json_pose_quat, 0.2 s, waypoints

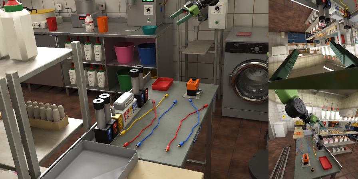R 735 25 471, 81 33 -48, -44 89 -14, 104. Base. Camera 507 1920 845, 24 -89 -39, -97 -23 -7
{"arm": {"position": [0.735, 0.025, 0.471], "rotation": [0.506, -0.231, 0.829, 0.056], "gripper": 0.104}, "base": [0.000, 0.000, 0.000]}

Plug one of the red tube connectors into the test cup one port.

{"arm": {"position": [0.736, 0.025, 0.470]}, "base": [0.005, 0.031, 0.110]}
